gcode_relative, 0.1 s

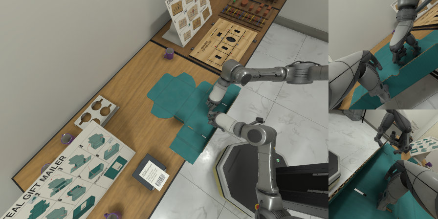R 546 -64 737, 1 1 -100, 1 100 1, 29, tips 15 20 122, 16 83 123, 7 47 80, -11 44 72. L 494 49 793, 24 -2 -97, -97 8 -24, 32, tips 14 -17 122, 16 -83 123, 7 -47 80, -10 -44 71. Base. Camera 528 393 1548, 27 -31 -91, -81 -58 -4

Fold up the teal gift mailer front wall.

T1 G91 G1 X0.0 Y0.0 Z0.0 A0.0 B0.0 C0.0 S31.7
T2 G91 G1 X7.8 Y0.3 Z-3.4 A0.1 B1.3 C1.2 S15.6
